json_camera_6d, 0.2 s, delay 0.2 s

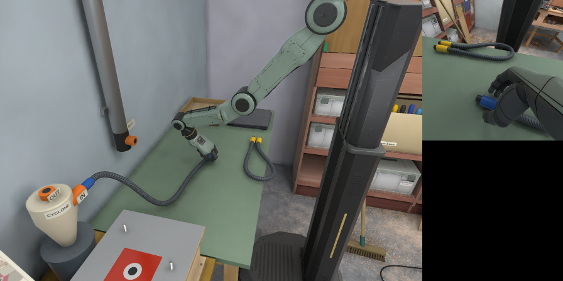R -24 75 1419, 3 56 83, 85 42 -31, 46, tips 19 23 148, 31 89 150, 8 89 150, -13 48 79. Base. Camera 838, -1 -86 -52
{"arm": {"position": [-0.024, 0.075, 1.419], "rotation": [0.520, -0.715, 0.467, 0.854, 0.417, -0.312], "gripper": 0.046, "thumb": [0.019, 0.023, 0.148], "index": [0.031, 0.089, 0.150], "middle": [0.008, 0.089, 0.150], "ring": [-0.013, 0.048, 0.079]}, "base": [0.000, 0.000, 0.000]}

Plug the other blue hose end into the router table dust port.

{"arm": {"position": [-0.024, 0.088, 1.428], "rotation": [0.519, -0.715, 0.468, 0.854, 0.417, -0.311], "gripper": 0.036, "thumb": [0.020, 0.028, 0.148], "index": [0.031, 0.082, 0.150], "middle": [0.008, 0.082, 0.150], "ring": [-0.013, 0.048, 0.080]}, "base": [0.000, 0.000, 0.000]}
